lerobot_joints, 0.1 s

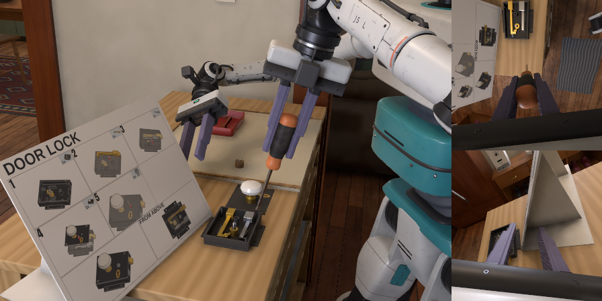R joints 36 53 -39 92 -69 54 -26, 536 -162 122, 30 82 -48, 67 -54 -50, 42. L joints 100 41 -76 117 94 -98 150, 425 131 266, 23 -7 -97, -93 29 -24, 29. Torso joints 383. Base. Camera 673 896 610, -18 -90 -40, -98 19 2
{"right_j1.pos": 35.8, "right_j2.pos": 53.1, "right_j3.pos": -39.1, "right_j4.pos": 92.5, "right_j5.pos": -69.0, "right_j6.pos": 54.4, "right_j7.pos": -26.0, "right_grip.pos": 33, "left_j1.pos": 100.4, "left_j2.pos": 40.8, "left_j3.pos": -76.3, "left_j4.pos": 117.2, "left_j5.pos": 94.1, "left_j6.pos": -97.7, "left_j7.pos": 149.9, "left_grip.pos": 22, "t1.pos": 382.9, "forward.pos": 0.0, "left.pos": 0.0, "turn_left.pos": 0.0}

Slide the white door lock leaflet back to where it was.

{"right_j1.pos": 36.8, "right_j2.pos": 50.1, "right_j3.pos": -41.0, "right_j4.pos": 91.2, "right_j5.pos": -71.6, "right_j6.pos": 52.9, "right_j7.pos": -25.1, "right_grip.pos": 33, "left_j1.pos": 100.4, "left_j2.pos": 40.8, "left_j3.pos": -76.2, "left_j4.pos": 117.2, "left_j5.pos": 94.2, "left_j6.pos": -97.7, "left_j7.pos": 149.9, "left_grip.pos": 1, "t1.pos": 382.9, "forward.pos": 0.0, "left.pos": 0.0, "turn_left.pos": 0.0}
